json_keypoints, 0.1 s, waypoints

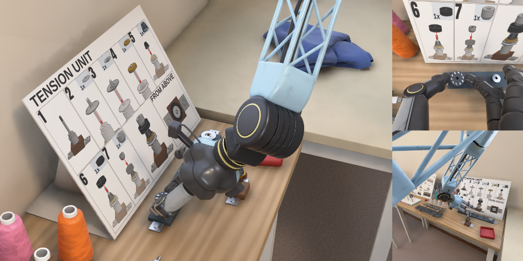R 735 18 49, 63 -15 -76, -23 -97 0, 30, tips 0 -28 176, 30 106 170, 0 25 178, -30 106 170. Camera 532 808 778, 15 -80 -58, -98 -20 2
{"arm": {"points": [659.9, 35.7, 140.6, 741.0, 41.8, 48.9, 729.7, -6.5, 49.1], "thumb": [0.0, -28.1, 176.0], "index": [30.3, 105.8, 170.4], "middle": [0.0, 24.8, 178.0], "ring": [-30.3, 106.1, 170.2]}}

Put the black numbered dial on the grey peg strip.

{"arm": {"points": [660.9, 35.3, 135.4, 739.4, 35.0, 43.0, 731.3, 0.1, 43.1], "thumb": [0.0, -24.3, 175.1], "index": [30.3, 105.4, 170.6], "middle": [0.0, 19.0, 176.7], "ring": [-30.3, 106.0, 170.2]}}
